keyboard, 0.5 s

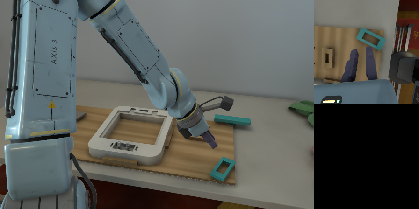R 143 409 577, 62 79 2, 5 -1 -100, 18. Base. Camera 507, 0 46 89, 100 -1 0

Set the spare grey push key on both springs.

> a9 f2 w37 k1 q18 j4 z21
